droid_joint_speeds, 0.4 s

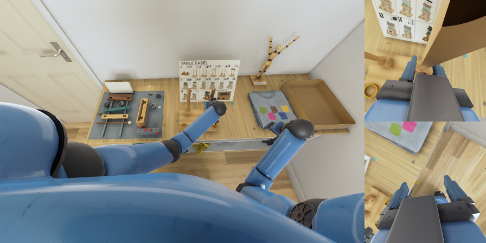R joints 26 6 121 0 -103 11, 474 -407 944, 35 -17 -92, -59 -81 -8, 94. L joints -36 27 71 -33 -69 53, 648 -51 883, 67 15 -73, 23 -97 1, 44. Torso joints 685. Base. Camera 94 14 1593, 47 10 -88, 21 -98 0

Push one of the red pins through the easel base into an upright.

[-0.08, -0.07, 0.02, 0.07, 0.07, -0.11, 0.43, -0.10, -0.14, 0.29, -0.02, -0.18, 0.00, 0.53, 0.000, 0.000, 0.000, 0.000]
